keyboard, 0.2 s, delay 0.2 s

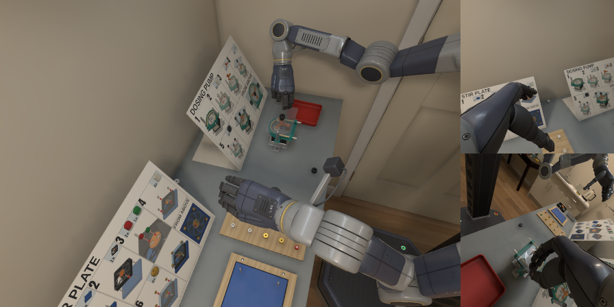R 135 695 715, 0 100 0, -3 0 -100, 12, tips 15 33 124, 24 60 126, 7 59 125, -10 42 56, -22 41 51. L 1 528 282, -10 83 55, 92 29 -27, 96, tips 15 12 123, 21 -106 124, 4 -106 125, -13 -107 122, -28 -104 102. Base. Camera 1635, -8 81 59, 100 9 0

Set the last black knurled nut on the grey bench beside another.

R> d9 r6 s15 e7 x12 middle -1 1 1 ring -1 1 0
